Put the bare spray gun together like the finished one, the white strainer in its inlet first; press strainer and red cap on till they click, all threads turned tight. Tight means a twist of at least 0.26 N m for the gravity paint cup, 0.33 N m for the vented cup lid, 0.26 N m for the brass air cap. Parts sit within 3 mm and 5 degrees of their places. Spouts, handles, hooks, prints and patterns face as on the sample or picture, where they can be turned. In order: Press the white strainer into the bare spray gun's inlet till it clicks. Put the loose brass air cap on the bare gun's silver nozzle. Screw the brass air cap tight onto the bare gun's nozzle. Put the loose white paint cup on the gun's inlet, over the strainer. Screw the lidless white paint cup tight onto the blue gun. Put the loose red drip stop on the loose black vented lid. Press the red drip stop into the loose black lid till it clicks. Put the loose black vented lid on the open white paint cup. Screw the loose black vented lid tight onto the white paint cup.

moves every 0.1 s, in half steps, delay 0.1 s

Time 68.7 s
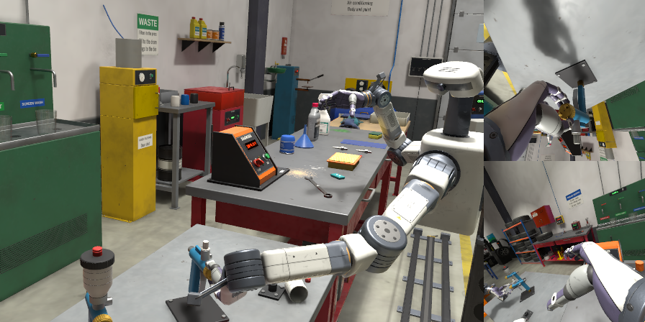C514 R588546658455543422411469534096t515488623i521606624m504606625r487607622l472604602e675596723 L491625490454500589468407483028t516474624i524431625m506432625r490460563l479461557e580598480

L498502501490500519500t501484496i499508498l501499498
L499502503484500532500r500500497l500500498
L499502503479500540500t501483495m500508497l500500498e553534477
L499502503471500554500t501480494i499509498m500509497r500499497l500500498
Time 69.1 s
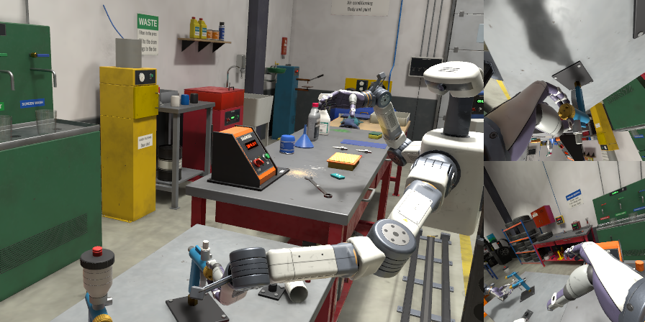C514 R588546658455543422411469534096t515488623i521606624m504606625r487607622l472604602e674596723 L491626490454500589484402491028t516474624i524432625m506432625r490460560l479460554e588602475

L498502501460500575500l500499498
L500500500452498593500r500499498
L500500500448498599500r500499499l500499499
L498500501447498602500
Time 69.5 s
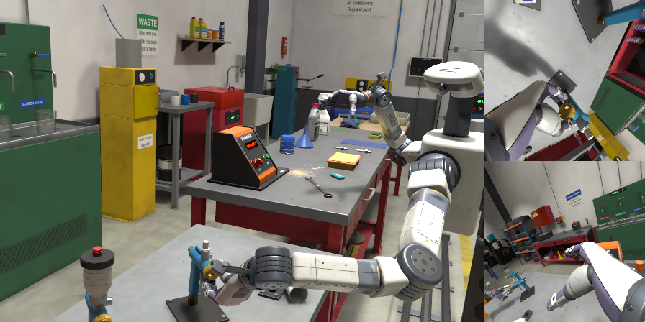C514 R588546658455543422411469534096t515488623i521606624m504606625r487607622l472604602e675596723 L491626490454500589537409519027t515474624i524432625m507432625r490459557l478459552e604619476

L498500501447500602500
L500500500448500599500t502480494i498509497r499499499l500499499
L500500500452498593500
L500500500454498586500e466572601
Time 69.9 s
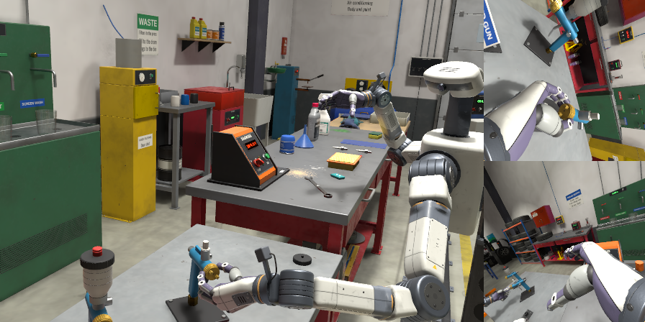C514 R588546658455543422411469534096t515488623i521606624m504606625r487607622l472604602e675596723 L491626490455500589584466543027t515474624i524432625m507432625r490458556l478458551e609639490

L500500500459498578500
L498500501467500564500t502486496i499507499m500506498r500499500
L500500500477500545500t500496499i500502499m500502499r500499500
L500500500485500527500t500501500i500499500m500499500r500501500
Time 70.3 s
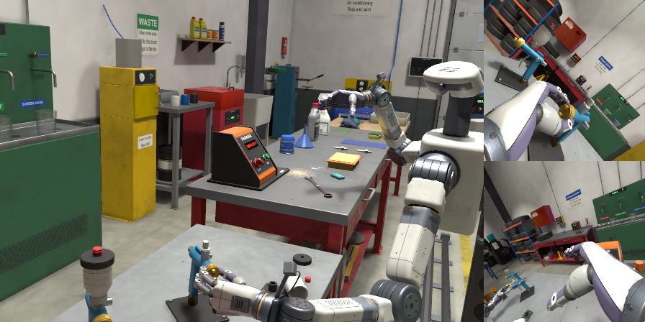C514 R588546658455543422411469534096t515488623i521606624m504606625r487607622l472604602e675596723 L491626490454500589587518546028t515474624i524432625m506432625r490458556l478458551e602645503

L500498500492500512500t500503500i500496500m500496500r500501500
Lt500505500i500494500m500494500l500500501
L500500500503500492500t500508500i500492500m500492500r500501502l500501501
L501502502511502483500t500506500i500495500m500495500r500501506l501502505
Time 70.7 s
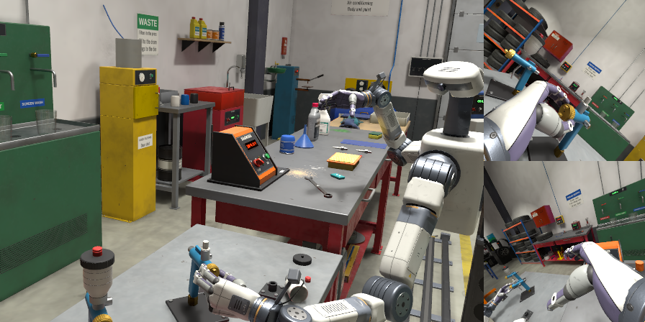C514 R588546658455543422411469534096t515488623i521606624m504606625r487607622l472604602e675596723 L491626490454500589584532544035t515478624i524428625m506428625r490458556l478458551e599645505

L500500500517502468500t500503500r500501505l501501503
L500500500526500449500l501501505
L500498500534500433500r500500502l501501504
L500500500541500422500r500500502
